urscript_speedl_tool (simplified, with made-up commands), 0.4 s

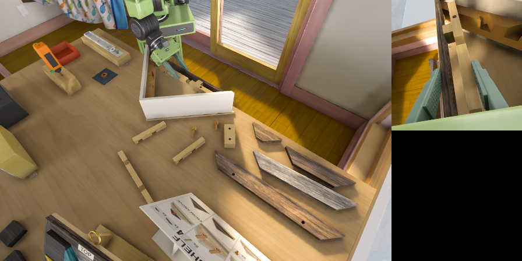R -85 609 697, 59 62 -52, -66 -1 -75, 49. Base. Camera 703, -4 83 56, 100 5 0

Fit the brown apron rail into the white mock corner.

speedl(in_tool([-0.019, 0.000, 0.015, 0.00, 0.00, 0.00]), a=5)
rq_move(111)
set_base([0.000, 0.000, 0.000])
